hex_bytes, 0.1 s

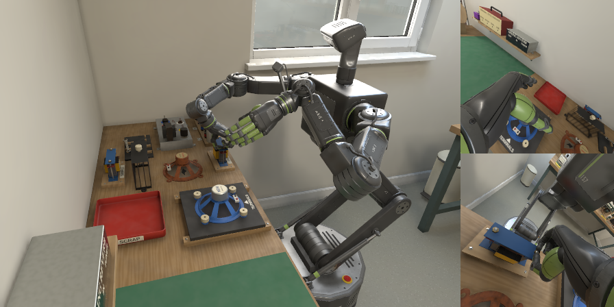R -16 611 1118, 1 100 0, 98 -1 22, 0, tips 18 35 105, 19 57 107, 7 43 73, -10 40 66, -22 39 59. L 22 376 836, -77 56 31, 36 -1 93, 96, tips 15 12 123, 21 -106 124, 4 -106 125, -13 -107 122, -28 -104 102. Base. Camera 698, 1 49 87, 100 -2 0

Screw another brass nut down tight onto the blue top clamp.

8068007FB8157F7826FFF8058167F18037F87F38008008008008008007FF8107FB7FC7FC7FA800800800000800800800800800800800800800800800800800800800800800800
